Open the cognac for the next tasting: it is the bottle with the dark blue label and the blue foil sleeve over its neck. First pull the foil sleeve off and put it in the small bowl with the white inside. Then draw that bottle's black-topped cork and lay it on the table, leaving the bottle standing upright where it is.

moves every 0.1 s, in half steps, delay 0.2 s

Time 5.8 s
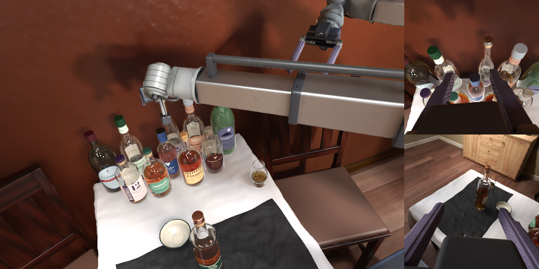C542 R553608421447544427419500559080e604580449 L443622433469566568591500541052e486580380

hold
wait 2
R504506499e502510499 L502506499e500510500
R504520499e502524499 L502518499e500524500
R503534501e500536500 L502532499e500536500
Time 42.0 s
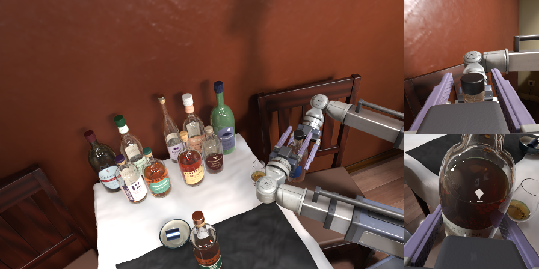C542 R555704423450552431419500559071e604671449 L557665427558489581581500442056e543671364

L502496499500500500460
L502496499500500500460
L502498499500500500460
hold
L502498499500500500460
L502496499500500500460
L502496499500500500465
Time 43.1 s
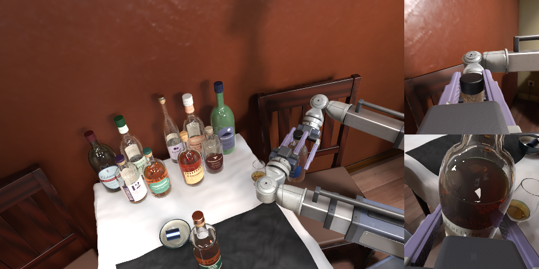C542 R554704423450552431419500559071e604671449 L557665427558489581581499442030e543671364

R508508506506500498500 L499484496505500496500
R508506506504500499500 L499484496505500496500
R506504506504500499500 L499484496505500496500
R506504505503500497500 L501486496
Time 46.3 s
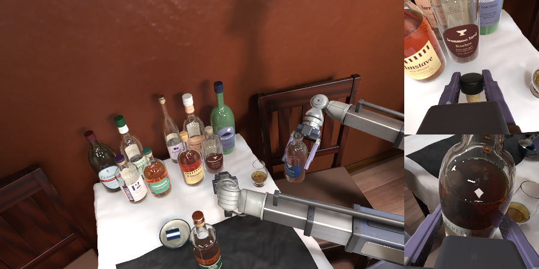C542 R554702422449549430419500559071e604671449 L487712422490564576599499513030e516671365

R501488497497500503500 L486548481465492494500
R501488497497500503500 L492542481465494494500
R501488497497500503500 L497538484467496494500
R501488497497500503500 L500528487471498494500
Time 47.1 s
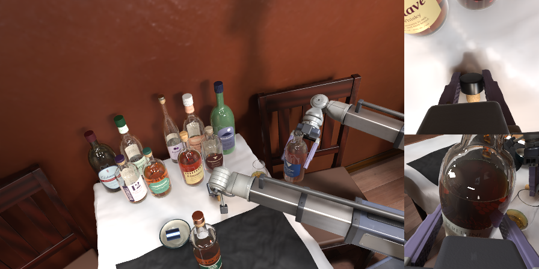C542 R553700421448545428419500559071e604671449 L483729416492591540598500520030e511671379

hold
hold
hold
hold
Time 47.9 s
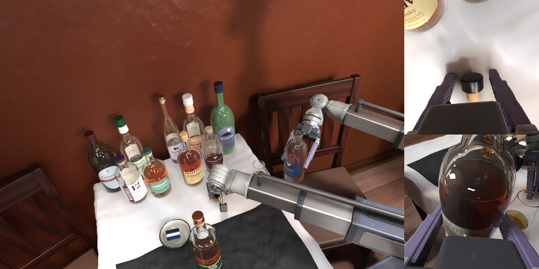C542 R553699421448545428419501559071e604671449 L483729416493593537598500520050e510671381

L501472510523502506500
L502466514529502506500
L503458518533504506500
L507452521536506508500
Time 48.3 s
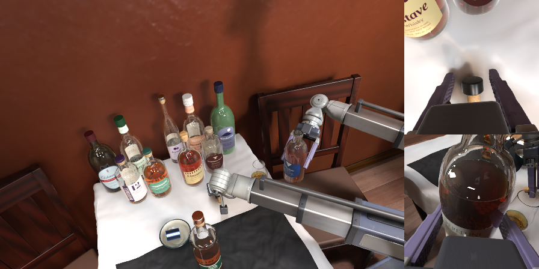C542 R553699421448545428419501559071e604671449 L483726417490587548598500520053e511671377

L511448522535508506500
L517446522535510504500
L522442525535512504500
L527440525533514504500
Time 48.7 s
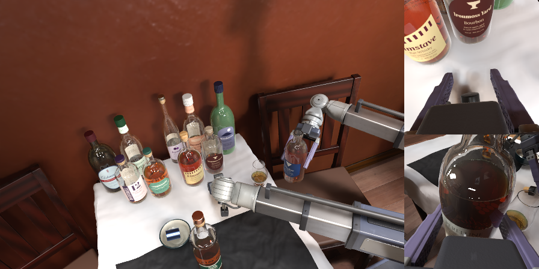C542 R553699421448545428419501559071e604671449 L485715423491569571599499514054e514671368

L533440525533516504500
R503496501501500502500 L541438523532518503500
L548438519532520501500
L553440515529522499500
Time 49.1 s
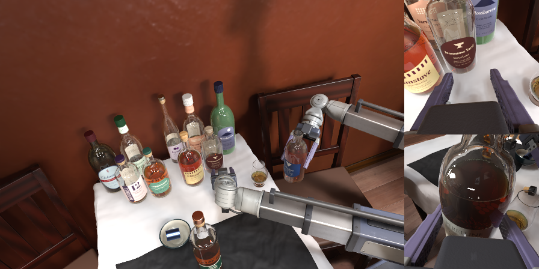C542 R553699421448545428419500559071e604671449 L491703428498550587600500502054e516671364

L563442508527524498500
L572444496526526496500
L584450480522528495500
L592456467520530496500
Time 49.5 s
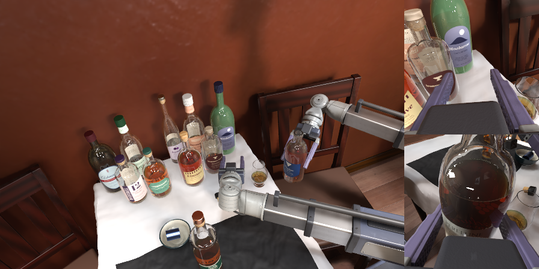C542 R553699421447545428419500559071e604671449 L502692430512534593599500487054e518671363

L597458455517530495500
R504496499 L595458450517530495500
L591456449519530492500
L588452452518530490500
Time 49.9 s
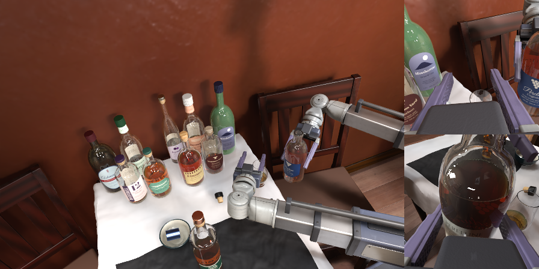C542 R553699421447545428419500559071e604671449 L524683421536518591593500463054e526671355

L589450464520530490500
L592452480518528490500
L583468516512518492500
L570482550505508496500
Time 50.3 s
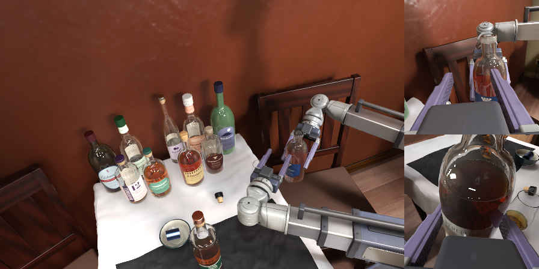C542 R553699421447545428419500559071e604671449 L543673413555503583583500444054e532671353

L554492561
L539496553
L529498539
L522498529
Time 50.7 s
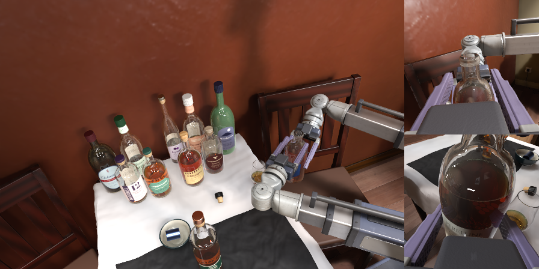C542 R553699421447545428419500559071e604671449 L555671424559500581581500441054e541671362

L513496515
hold
hold
L501498497500500500460
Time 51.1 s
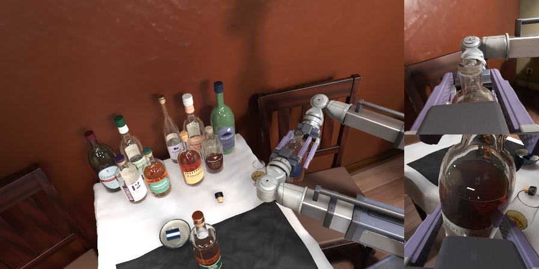C542 R553699421447545428419500559071e604671449 L558671428558500581581500442054e544671365

L502498499500500500460
L502498499500500500460
hold
L504498499500500500460
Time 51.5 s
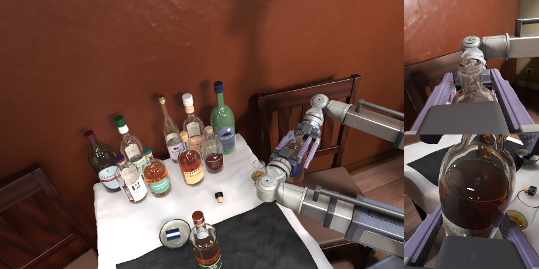C542 R553699421447545428419500559071e604671449 L558671428558500581581500442052e544671365

L504496499500500500460
L502496499500500500466
hold
hold
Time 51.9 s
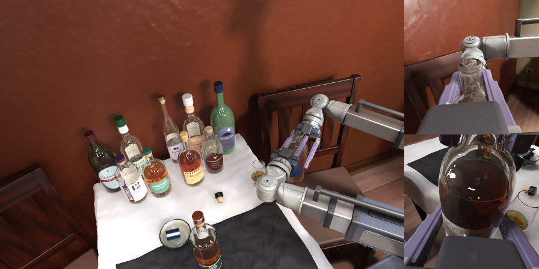C542 R553699421447545428419500559071e604671449 L558671428558500581581499442030e544671365

hold
R503496501499500503510
hold
hold
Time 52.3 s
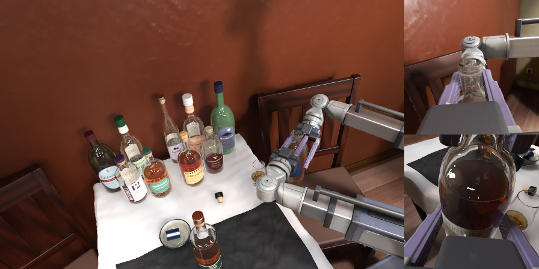C542 R553699421447545428419500559071e604671449 L558671428558500581581500442030e544671365

hold
hold
hold
R502498499500500500500
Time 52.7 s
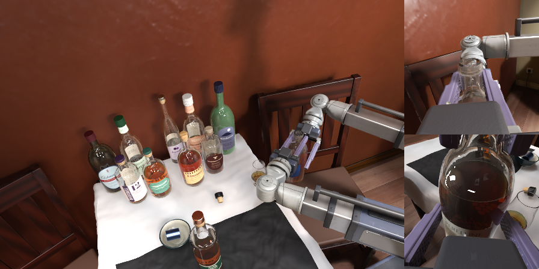C542 R553699421447545428419499559080e604671449 L558672428558500581581499442030e544671365

hold
hold
hold
R502492499 L504490499
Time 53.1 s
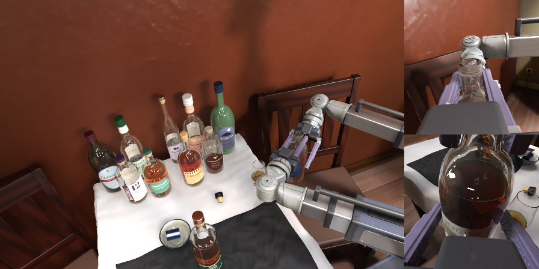C542 R553699421447545428419500559080e604671449 L558671428558500581581499442030e544671365

R502484499e500488500 L504482499e500488500
R502472499e500478500 L502472499e500478500
R502464499e500468500 L502462499e498468501
R502454499e501460502 L502450499e500460500
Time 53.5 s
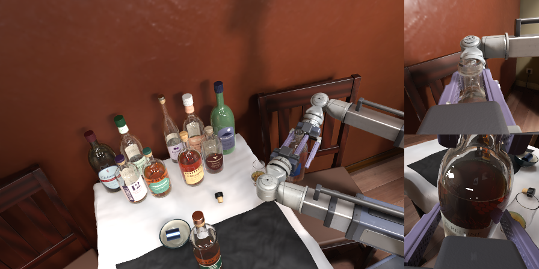C542 R553696421447545428419500559080e604668449 L558669428558500581581499442030e544668365

R504446499e501456502 L502442499502500499500e500456500
R504440499e501456504 L502436499e500456500
R502444499e501456504 L504440499e500456500
R502446499e499456503 L504444499e500456500
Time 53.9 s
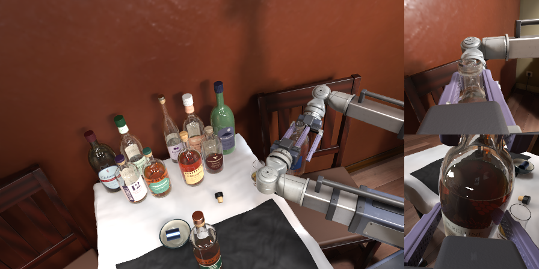C542 R553686421447543427419500559080e604659449 L558658428558498581581500442030e544659365

R502448499e499456503 L502448499e500456500
R502446499e499456503 L502444499e498456501
R502446499e499456503 L502444499499500503500e500456500
R502448499e499456503 L502446499e500456500
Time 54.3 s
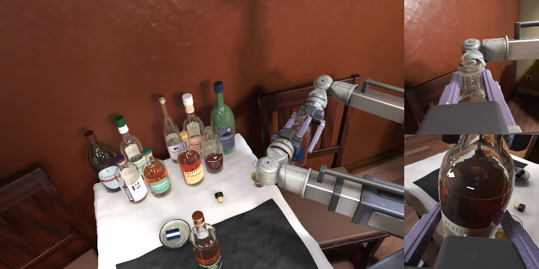C542 R553676421447543427419500559080e604649449 L558648428558498581581500442030e544649365

R502448499e498456501 L502448499e500456500
R502448499e498456501 L504448499e500456500
R502448499e500456500 L504448499e500456500
R504446499e501456502 L504444501e500456500
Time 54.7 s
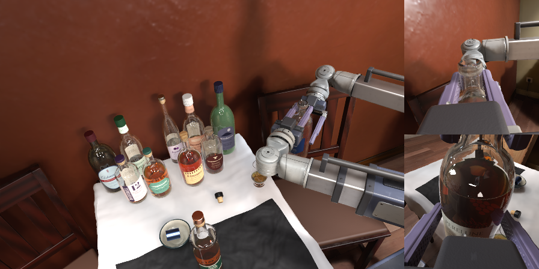C542 R553666421447543427419500559080e604639449 L558638428558498581581500442030e544639365

R504448499e501456502 L503446501e501456502
R502448499e499456503 L502446499e500456500
R502448499e499456503 L502446499e500456500
R502448499e498456501 L504448499e500456500
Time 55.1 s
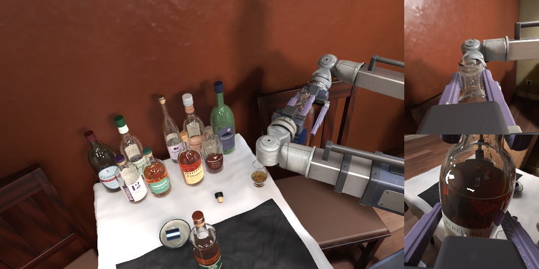C542 R553656421447543427419500559080e604629449 L558628428558498581581500442030e544629365

R502446499e499456503 L504446499e500456500
R502448499e499456503 L504446499e500456500
R504450499e500456500 L502448499e500456500
R504456499e498456501 L502454499e500456500
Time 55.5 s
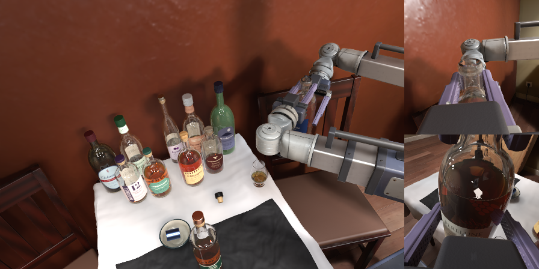C542 R553646421447543427419500559080e604619449 L558618428558498581581500442030e544619365

R502464499e497460499 L502462499e500460500
R502476499e498476501 L504474499e500476500
R502488499 L504486499
hold
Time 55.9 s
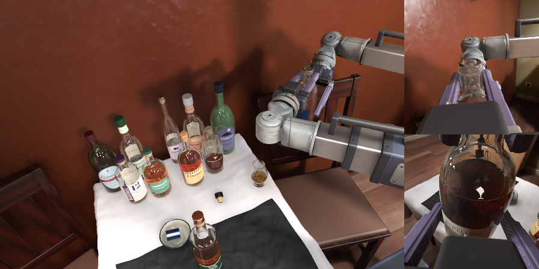C542 R553639421447545428419500559080e604610449 L558611428558500581581500442030e544610365

hold
hold
L490494480
L474494462
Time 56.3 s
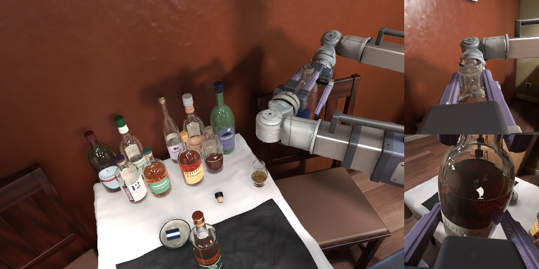C542 R553639421447545428419500559080e604611449 L558611428558499581581500442030e544611365

L456496447
L443496444500496500500
L421496468500488500500
L404496502501480502500
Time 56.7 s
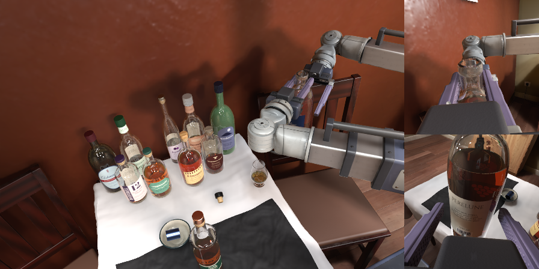C542 R553639421447544428419500559080e604611449 L549611418557499582582499443030e536611357

L395496526501476502500
L395494539500474500500
L396494543500472500500
L398496544500472500500
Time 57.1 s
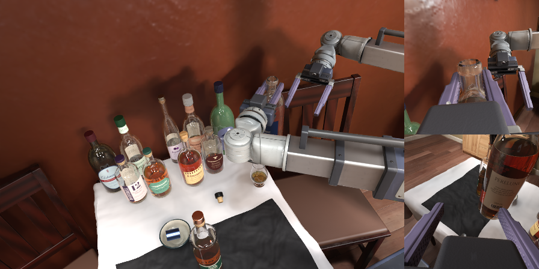C542 R553639421447544428419500559080e604611449 L526611421543500590590500457030e523611357

L397496545497472499500
L396496543497474499500
L399498540500474500500
L397498538500474500500
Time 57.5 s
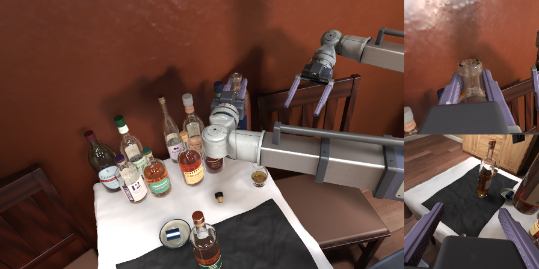C542 R553639421447545428419500559080e604610449 L503611431525500597597500475030e511610361

L396498534500476500500
L395498533500476500500
L394498529500474500500
L393496525500474500500
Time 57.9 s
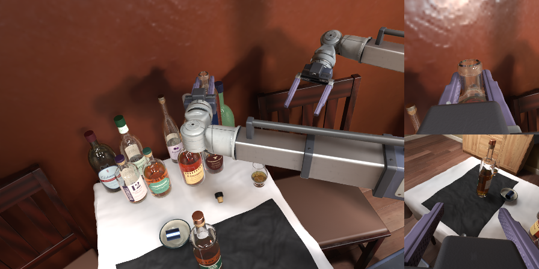C542 R553639421447545428419500559080e604610449 L479611439506501600600500494030e499610367

L394496522500474500500
L396496522499474498500
L404496521499476498500
L415496524500478500500
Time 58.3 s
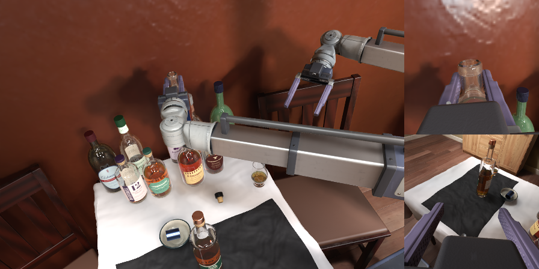C542 R553639421447545428419500559080e604610449 L455612444487502599599500513030e487610373

L432494525500482500500
L453494525500488500500
L470494524500492500500
L482494522
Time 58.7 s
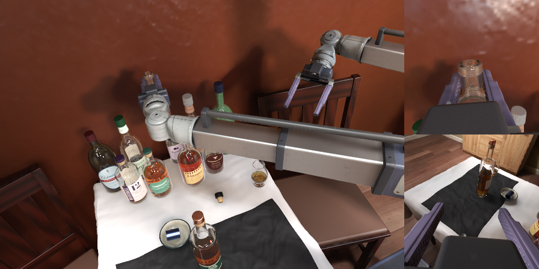C542 R553639421447545428419500559080e604610449 L440612449475502597597500525030e480610378

L491494518500498500500
R504496499 L496494514
hold
hold
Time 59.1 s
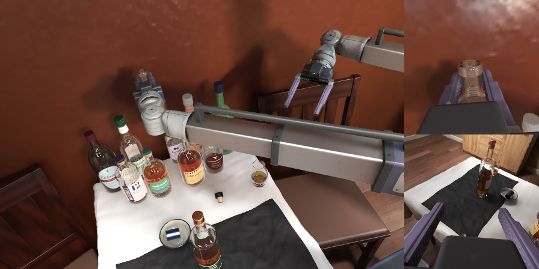C542 R553639421447545428419500559080e604610449 L435612454472502596596500528030e476610384

hold
hold
hold
L506492498
